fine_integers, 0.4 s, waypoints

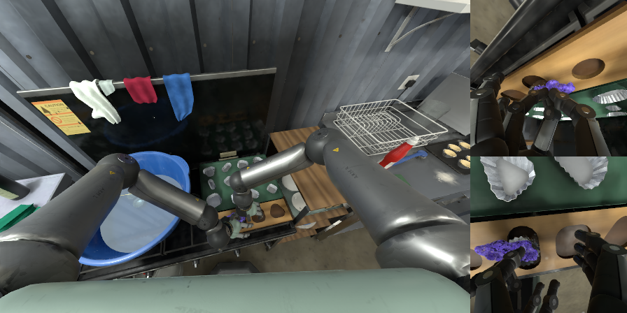R 398 -76 737, 3 -16 -99, 18 -97 16, 82, tips 0 -49 145, 23 50 147, 0 50 147, -23 50 147. L 367 -9 751, 44 -24 -86, 49 87 1, 0, tips 0 9 145, 23 -77 145, 0 -6 148, -23 -77 145. Base. Head -2 50. Camera 131 -3 1517, 64 -2 -77, -3 -100 0
39846,-7640,73747,29695,2723,231,8153,0,-4898,14529,2303,4995,14675,0,5025,14680,-2303,4988,14686,36676,-935,75092,6703,25348,-1701,0,0,881,14538,2303,-7716,14510,0,-632,14766,-2303,-7714,14512,0,0,0,-334,8743

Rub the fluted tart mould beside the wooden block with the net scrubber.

40334,-10536,73441,29573,2705,233,9050,0,-5798,14429,2303,5027,14674,0,5099,14672,-2303,5020,14685,37162,-3383,75062,6703,25348,-1699,0,0,-2234,12509,2303,-7722,14504,0,3872,11216,-2303,-7720,14506,0,3,1,-332,8741
